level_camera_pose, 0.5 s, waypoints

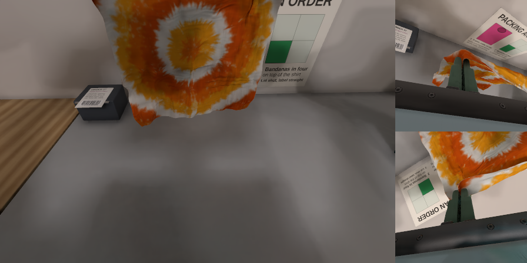R 116 -5 331, -21 61 77, -95 -31 -1, 2. L -148 -5 333, 21 61 76, 95 -32 -1, 2. Base. Head 0 42. Camera 363, 0 67 74, 100 0 0
R529499333479561577405469499002 L463499333521561576595468499002 B500500500 E500500

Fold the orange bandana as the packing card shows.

R529499333480561576405470499003 L463499333521561576595468499001 E501456
